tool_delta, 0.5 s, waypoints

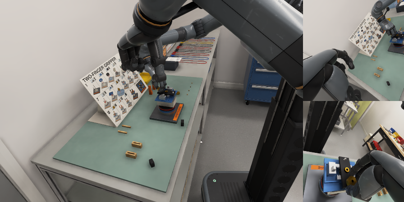R -4 498 865, 2 100 -3, 56 -3 -83, 17, tips 16 29 123, 25 64 125, 6 62 124, -13 40 64. L -31 197 399, 0 100 1, 65 0 -76, 32, tips 17 -13 109, 27 -79 110, 6 -44 75, -13 -40 67. Base. Camera 660, -5 55 83, 100 9 0

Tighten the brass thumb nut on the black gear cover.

R501500501501496608485t503515496i499491497m500494498r500500495 L500500500500500500501t500501500i500500500m500500500r500500500 B500500500
